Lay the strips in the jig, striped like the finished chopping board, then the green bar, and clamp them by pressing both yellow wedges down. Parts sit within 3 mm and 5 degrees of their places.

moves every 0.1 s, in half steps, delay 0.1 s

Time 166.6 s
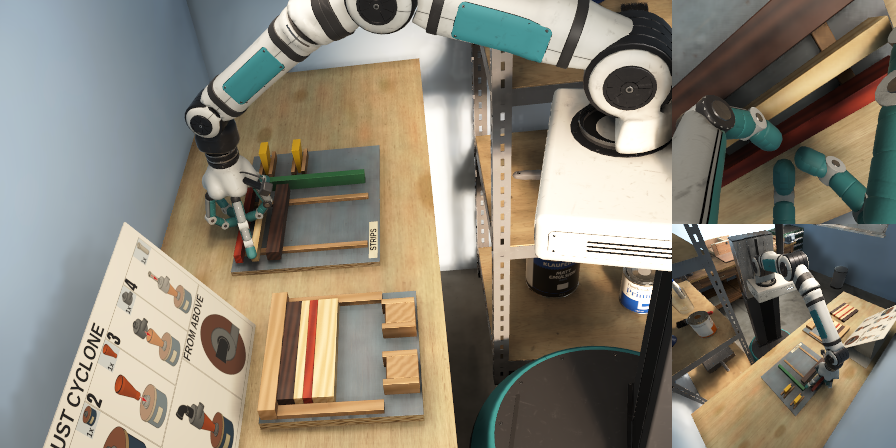C542 R418738526500600500400500504014t500486632i610464632m509512633r491513633l391464633e500619503

Rt500498500m497496500r503496500
Rt500501499m499498499r500499499
Rt500502498i500500499m500498498r500499498l498500498
Rt500504498i499500501m500499498r500499498l499500499
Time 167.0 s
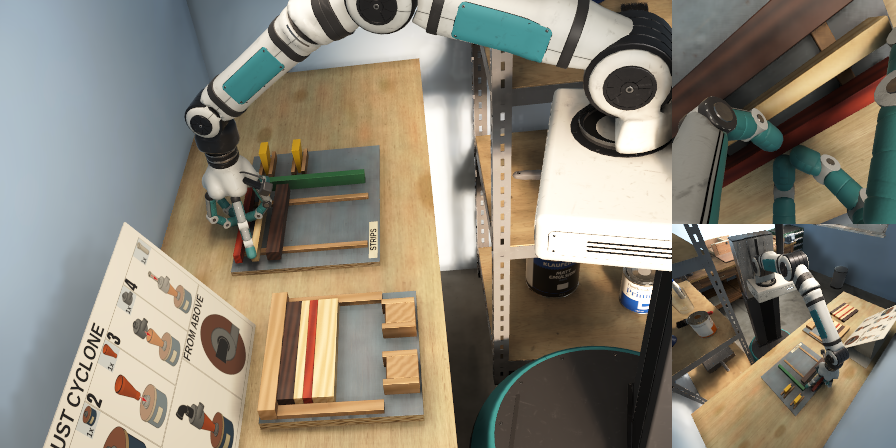C542 R418738526500600500400500504012t500485633i610465632m507511634r492511633l391464633e500619503

Ri499500501l500501500
Rl499500499
Rl499500499
hold
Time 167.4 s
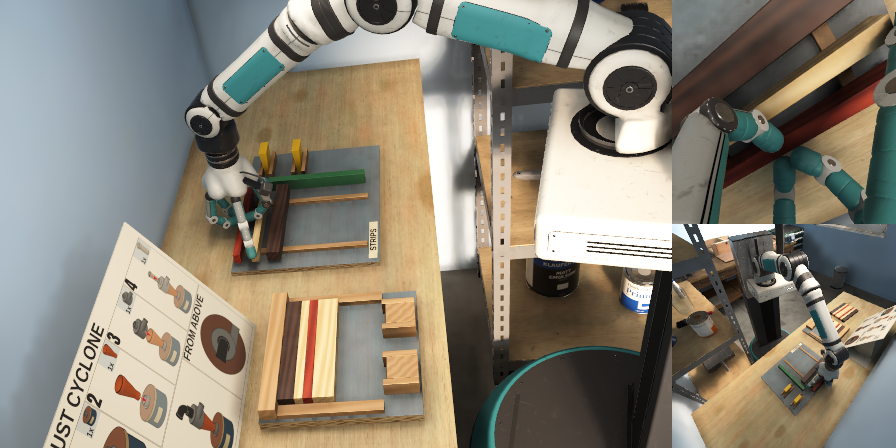C542 R418738526500600500400500504012t500485633i608465633m507511633r492512632l394466635e500619503

Ri499500501
R502494499
R502472499t500504498l499499499
R505450496r500498500
R521446475501500502500m500497498
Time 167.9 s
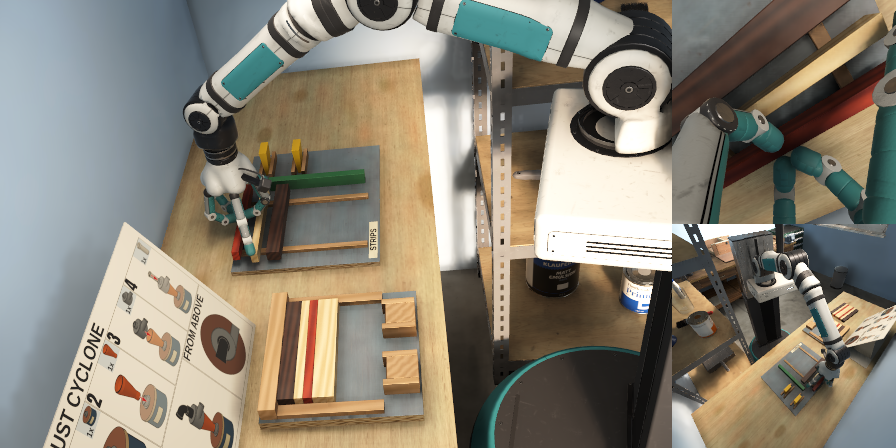C542 R418734526500600500400500504012t500486633i608465634m507512633r492512632l396466637e500617503

R537456450503500503500i499500501
R547472431504500505500
R553490420
R556498417501500504500
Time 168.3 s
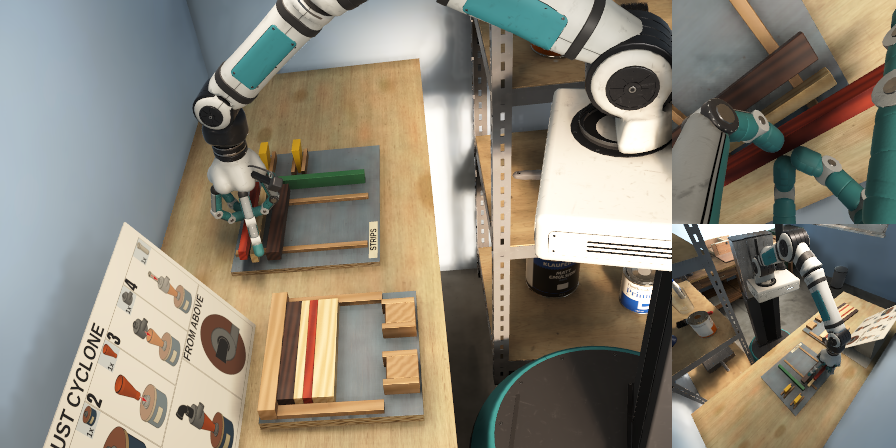C542 R426727514497600502400497504012t500486633i607465634m508512633r492512633l396466637e506603497

R556498417504498505500
R558498416504498505500
R556498417501500504500
R557498419501500504500
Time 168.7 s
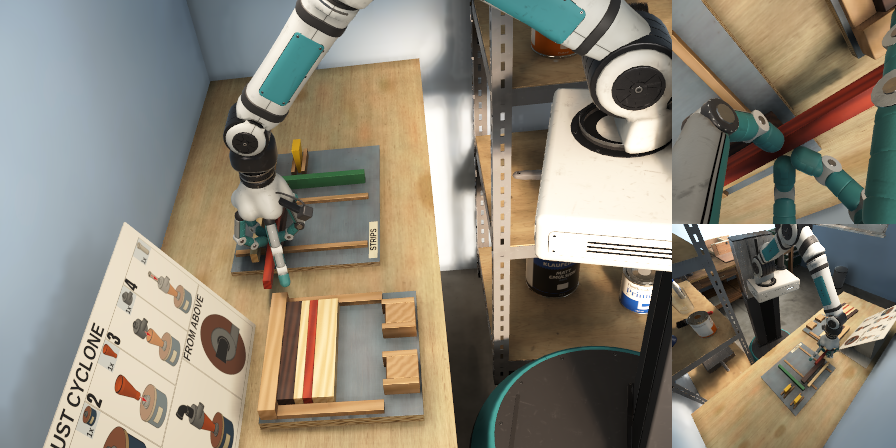C542 R440727493493600505400493503012t500486633i607465635m508512633r492512633l396466637e513590485

R557498419504498505500
R558498416
R556498417501500504500
R556498417502500506500
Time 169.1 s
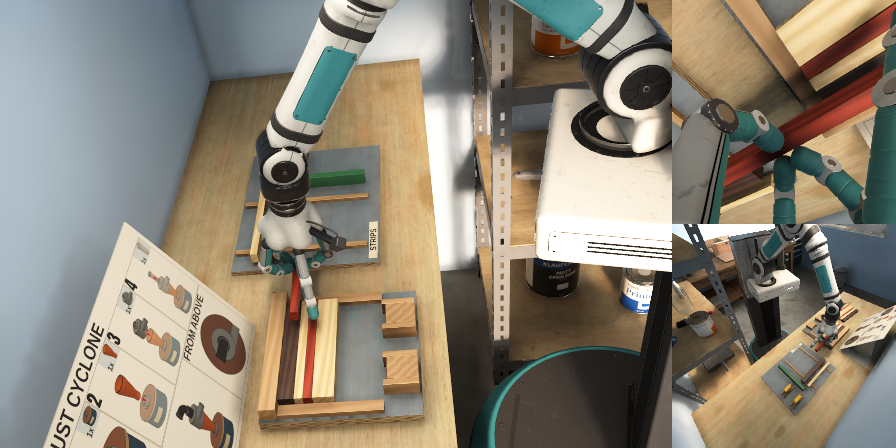C542 R450727476490599507401490502012t500486633i607465635m508512633r492512633l396466637e518585477

R556498417502500506500
R556498417503498503500
R554498422503498503500
R546498436501500504500
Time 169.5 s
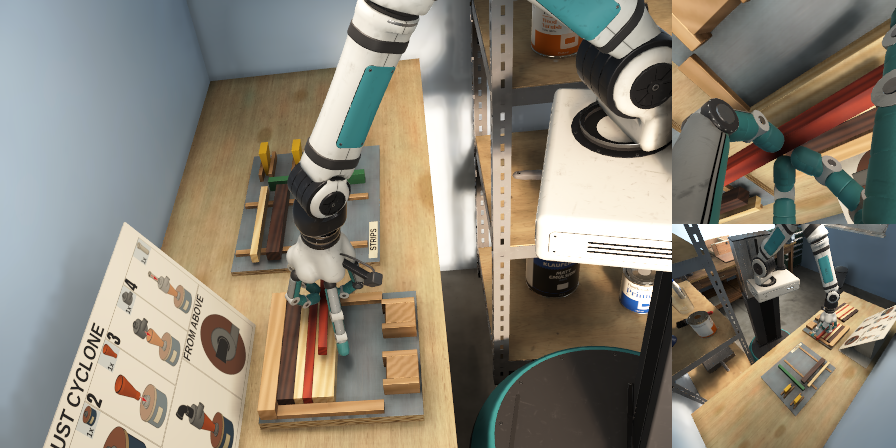C542 R462727457486599510401486501012t500486633i607465635m508512633r492512633l396466637e524580467

R534498453
R519498476
R509498495500500500500
R503498501
